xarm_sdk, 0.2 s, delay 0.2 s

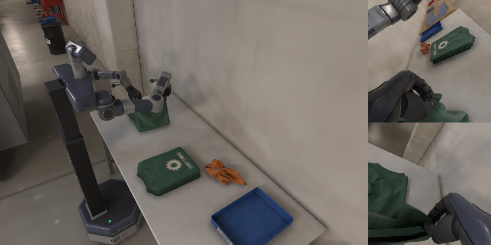R 620 48 253, -2 -5 -100, 48 88 -5, 0, tips 15 44 122, 17 58 126, 3 56 124, -12 52 121, -27 53 109. L 373 66 252, 3 -10 -99, -27 96 -10, 0, tips 16 -47 121, 20 -61 126, 4 -57 125, -13 -53 122, -28 -55 109. Base. Camera -228 -1444 1231, 46 67 -59, 82 -57 -1
right.set_servo_cartesian([619.6, 48.3, 252.9, -177.0, 0.2, 151.3])
right.set_gripper_position(0)
right.move_thumb(14.9, 43.7, 122.3)
right.move_index(16.7, 58.5, 125.5)
right.move_middle(3.3, 56.2, 124.3)
right.move_ring(-12.4, 51.6, 121.4)
right.move_little(-27.3, 53.5, 109.4)
left.set_servo_cartesian([372.5, 65.9, 252.4, -174.0, -0.1, -164.0])
left.set_gripper_position(0)
left.move_thumb(16.5, -46.9, 121.4)
left.move_index(20.1, -61.2, 125.9)
left.move_middle(4.0, -57.4, 124.6)
left.move_ring(-12.6, -53.4, 121.9)
left.move_little(-28.0, -55.3, 108.9)
base.move(0.0, 0.0, 0.0)

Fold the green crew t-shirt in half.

right.set_servo_cartesian([619.0, 45.7, 252.8, -176.9, 0.2, 151.4])
right.move_thumb(19.2, 71.1, 107.6)
right.move_index(19.6, 38.7, 117.4)
right.move_middle(4.2, 49.1, 120.6)
right.move_ring(-12.5, 52.0, 121.4)
right.move_little(-27.1, 53.9, 109.4)
left.set_servo_cartesian([371.6, 63.2, 252.7, -174.0, -0.1, -164.1])
left.move_thumb(19.6, -71.8, 107.3)
left.move_index(19.7, -40.2, 117.6)
left.move_middle(4.6, -49.5, 120.8)
left.move_ring(-12.6, -54.2, 121.9)
left.move_little(-27.9, -55.8, 108.9)
base.move(0.0, 0.5, 0.1)
